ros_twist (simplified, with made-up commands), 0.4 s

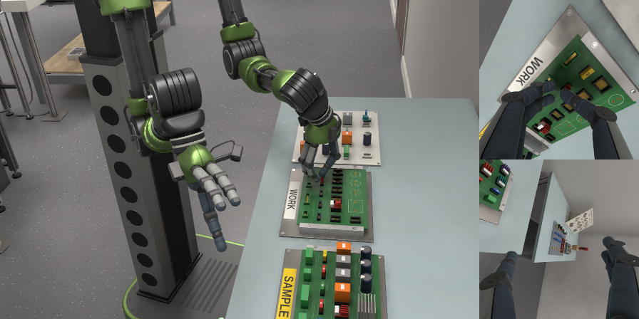R 459 -582 257, 67 -62 -41, 30 -28 91, 126, tips 0 -75 146, 12 74 147, -12 74 147. L 484 -123 53, -4 -14 -99, 62 78 -13, 6, tips 0 10 143, 12 -14 146, -12 -14 146. Base. Camera 775 -1138 787, -37 75 -54, 91 40 -8

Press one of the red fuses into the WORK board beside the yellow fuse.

right_twist: {linear: {x: 0.000, y: 0.000, z: 0.000}, angular: {x: 0.00, y: 0.00, z: 0.00}}
right_gripper: {position: 0.126}
right_thumb: {thumb_x: 0.000, thumb_y: 0.000, thumb_z: 0.000}
right_index: {index_x: 0.000, index_y: 0.000, index_z: 0.000}
right_middle: {middle_x: 0.000, middle_y: 0.000, middle_z: 0.000}
left_twist: {linear: {x: 0.000, y: 0.000, z: -0.003}, angular: {x: 0.00, y: 0.00, z: 0.00}}
left_gripper: {position: 0.018}
left_thumb: {thumb_x: 0.000, thumb_y: 0.013, thumb_z: 0.005}
left_index: {index_x: 0.000, index_y: 0.000, index_z: 0.000}
left_middle: {middle_x: 0.000, middle_y: 0.000, middle_z: 0.000}
cmd_vel: {linear: {x: 0.000, y: 0.000}, angular: {z: 0.000}}
